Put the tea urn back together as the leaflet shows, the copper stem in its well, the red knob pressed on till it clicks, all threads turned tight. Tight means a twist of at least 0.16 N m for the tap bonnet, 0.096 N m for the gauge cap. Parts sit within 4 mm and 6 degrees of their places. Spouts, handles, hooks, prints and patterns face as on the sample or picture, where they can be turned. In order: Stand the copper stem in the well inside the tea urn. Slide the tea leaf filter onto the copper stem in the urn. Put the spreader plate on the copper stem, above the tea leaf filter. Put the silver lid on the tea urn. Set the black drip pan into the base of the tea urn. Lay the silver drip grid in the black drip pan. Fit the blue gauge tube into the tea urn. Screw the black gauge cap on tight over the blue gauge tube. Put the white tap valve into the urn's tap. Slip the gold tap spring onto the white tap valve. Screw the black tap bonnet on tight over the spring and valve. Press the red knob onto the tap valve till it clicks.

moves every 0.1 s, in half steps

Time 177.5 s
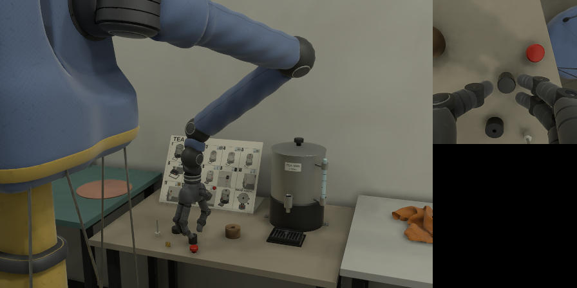C515 R479680646500600500429500430034t500471677i515527678m485528678e555527607

R497528500t500505500i500494500m500495500e496532490
R499512499t500505500i500494500
Rt500505500i500494500m500495500
Rt500505500i500494500m500495500
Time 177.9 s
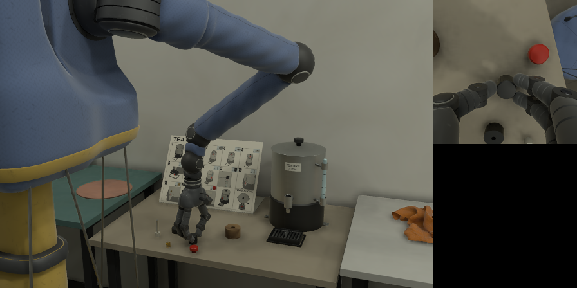C515 R479684646500600500429500430023t500476677i515521679m485523678e555531606

R497498500t500500499i500499499
Rt500504498i500496498m500498499
Rt500510496i500492497m500494498
Rt500517494i500488496m500491496
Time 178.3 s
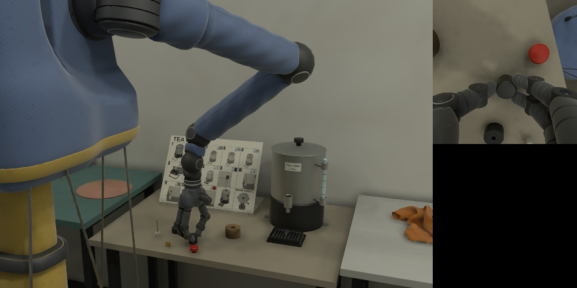C515 R479685646500600501429500430021t500477676i515520678m485521678e555531606

Ri500488496m500489496
Ri500488496
hold
R499492499
R499476496
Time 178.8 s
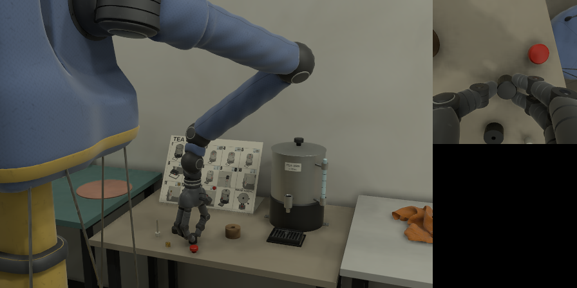C515 R479684646500600501429500430019t500478676i515520678m485521678e555531606

R503456489
R519440479500498500500
R538434473
R560434479500496500500e549442456
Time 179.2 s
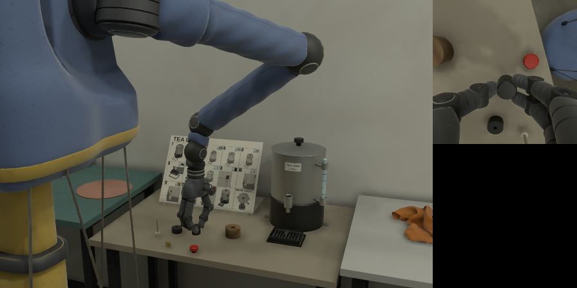C515 R483673642500600501429501429019t500478676i515520678m485521678e562523601

R575436490e551434452
R582438500499496501500
R585440503497496500500
R586442504499496499500
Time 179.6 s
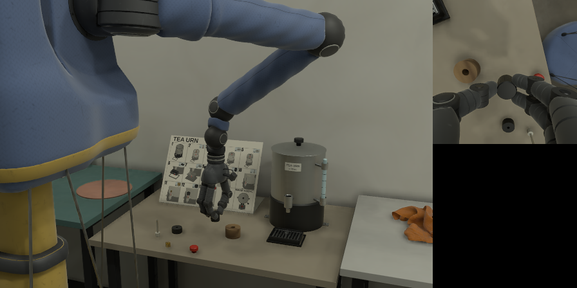C515 R501660641500600501431500427019t500478676i515520678m485521678e573510590

R585442505
R585442505500498500500
R585442505500496500500e536468433
R586442507499496499500e535482429
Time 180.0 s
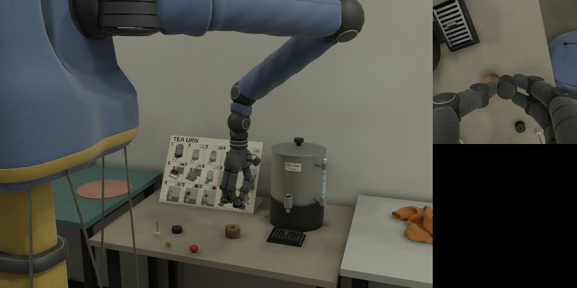C515 R520648642500600501433500426019t500478676i515520678m485521678e581500576

R586444507499496499500e526476443
R586442510
R585442511499498499500
R585442511499496499500
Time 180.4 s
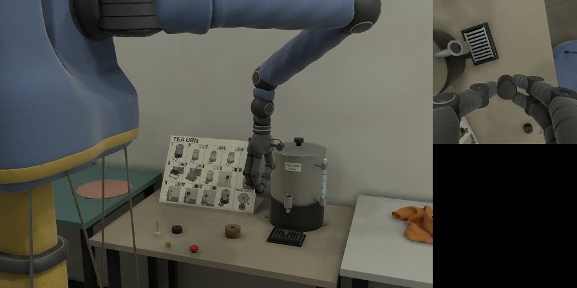C515 R540636644500600500435500424019t500478676i515520678m485521678e586493564

R585442511
R583442512501496499500e511462465
R586442513
R584442514499498499500
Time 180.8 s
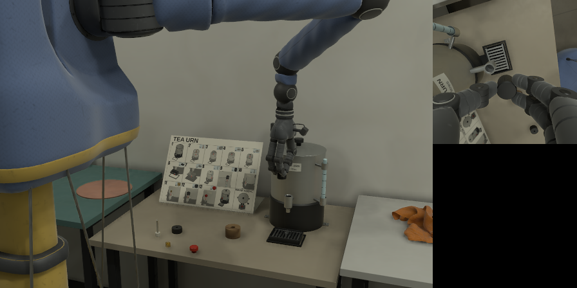C515 R559624647500600501437500422019t500478676i515520678m485521678e589485556

R583442515499496499500
R583442518
R586442518501496499500
R584444520e497474500
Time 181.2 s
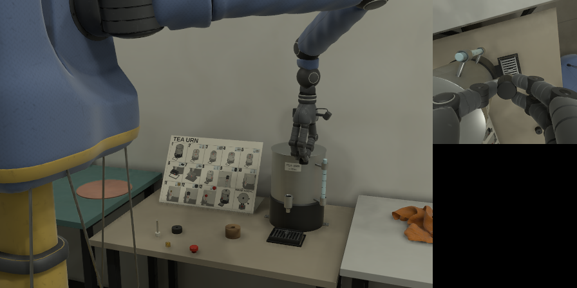C515 R578612651500600500439500421019t500478676i515520678m485521678e589479552

R584450522499498499500
R575466531499496499500
R560486534
R529514531500498497500
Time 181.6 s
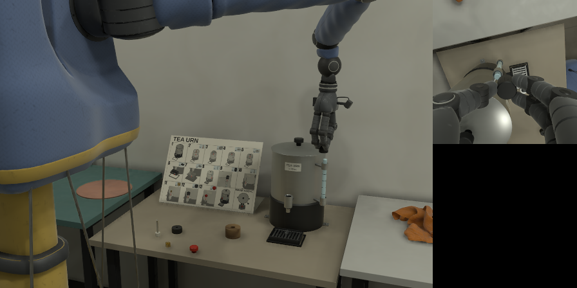C515 R594605657499600500441499419019t500478676i515520678m485521678e588476556

R505532523
R495524510
R494506500
hold
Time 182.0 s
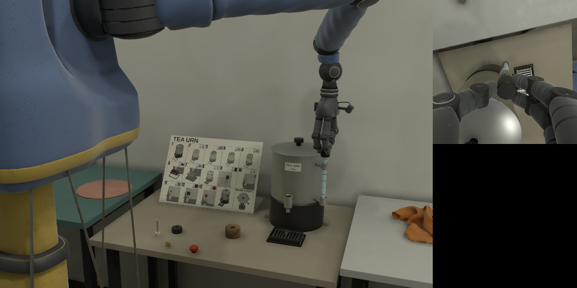C515 R596610660500600500441500419019t500478676i515520678m485521678e587478560

hold
hold
hold
R497500500
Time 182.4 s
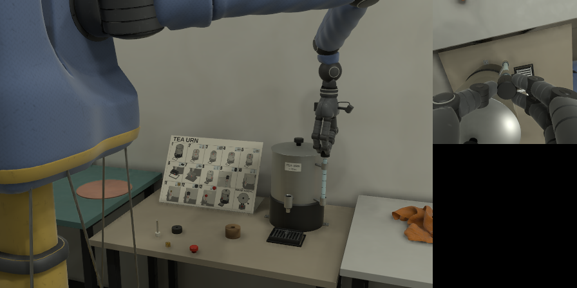C515 R595610660500600500441500419019t500478676i515520678m485521678e587478560

R499504499
R499506499499498501500
R497508497499486501500
R496508498500476500500
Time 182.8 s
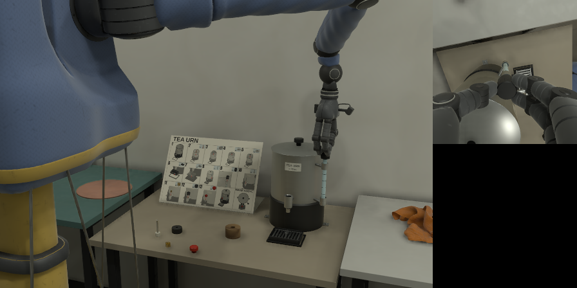C515 R596612660500600499445499417019t500478676i515520678m485521678e586479561

R497508500500472500500
R496506501500470500500e494496517
R496506501500470500500m500488496
R497506500501472499500e500514506
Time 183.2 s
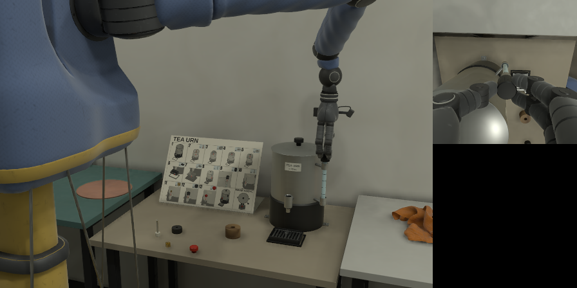C515 R595614660500600499464499407019t500478676i515520678m485521678e586478563

R496508498501472499500e503530500
R497510497500470500500e500522506
R496510498500470500500e497514511
R496506501500474500500
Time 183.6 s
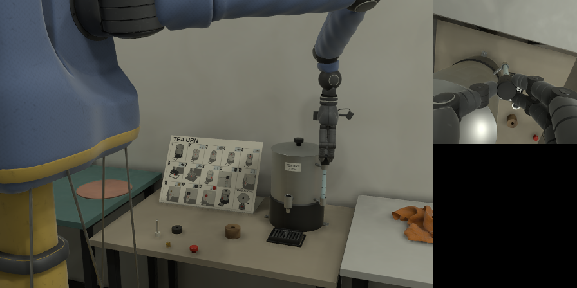C515 R595617660500600499486499401019t500478676i515519678m485521678e586481563

R496502498500486500500
R496496498500502500500
hold
hold
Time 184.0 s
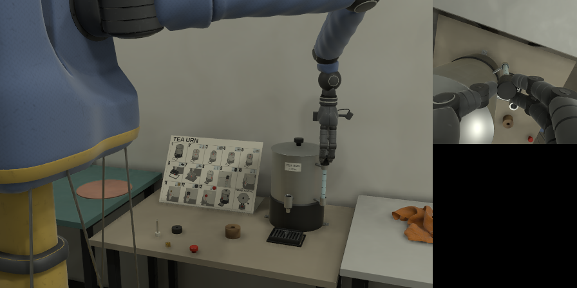C515 R595617660500600499489499401019t500479676i515519678m485521678e586481563

hold
hold
hold
R499496499501542499500
R499496499500584497500
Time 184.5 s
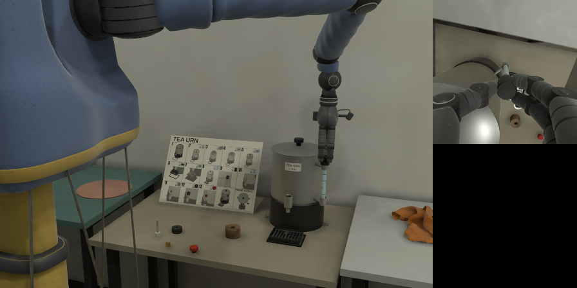C515 R595617660500600499469499405019t500478676i515519678m485521678e586482562

R499496499499600499500
R499498499499596499500e503528497
R497498500500562500500
hold
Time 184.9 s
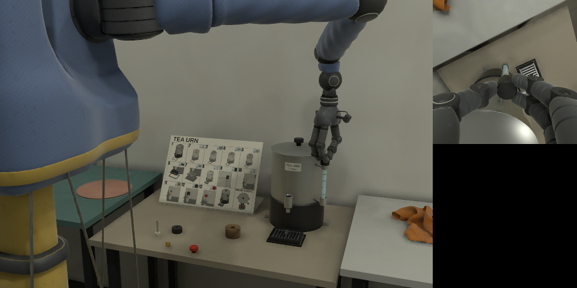C515 R596617659500600499424499435019t500479676i515520678m485521678e587487560

hold
hold
R496496498501500499500t500511496i500491497m500490496
R496496498503500497500t500504499i500496499m500496499
R494496497t500499500i500501500m500501500
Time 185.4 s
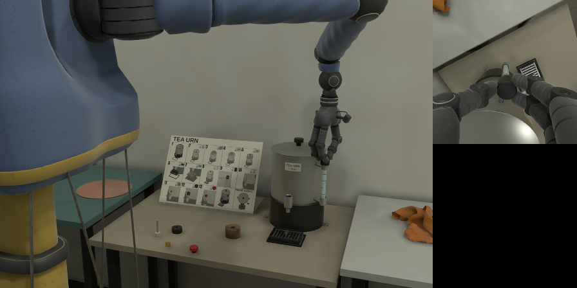C515 R596617659500600500423500436020t500478676i515520678m485521677e588487559

R493496496t500498500i500502500m500502500
R492498488500496500500t500498499i500504500m500504500
R494498479500490500500t500497499i500505500m500505500
R498498469500484500500t500495499i500508500m500506500
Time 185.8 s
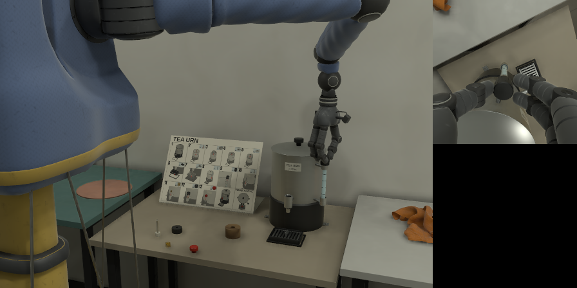C515 R595617658501600500425501434028t500473677i515522678m485524678e588487557

R503498465500480500500t500497500
R500496465500478500500
R494496467500476500500t500501500
R488496473500476500500t500503499
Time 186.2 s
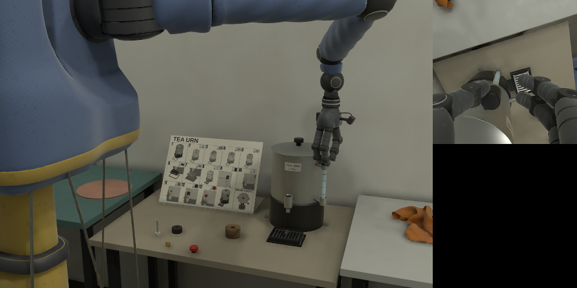C515 R596617651501600501437501423041t500466677i515529678m485529678e590486551

R481496477499478501500
R475496482499478501500t500505499
R471496489500476500500t500505499
R472496499500474500500e498494507
